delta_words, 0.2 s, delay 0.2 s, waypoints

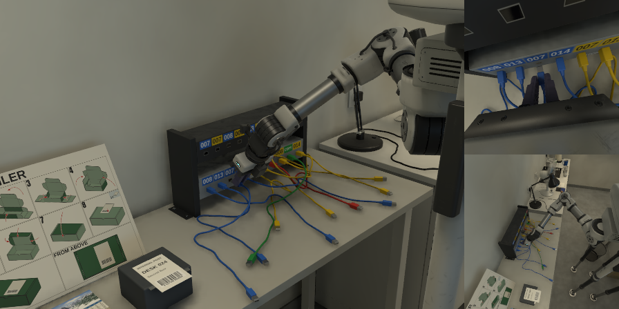R 0 610 1296, -38 81 44, 75 -1 66, 13. Camera 1457, -1 38 93, 100 3 0

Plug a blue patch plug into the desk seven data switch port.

R left 1 away 3 tipaway 0 close 13
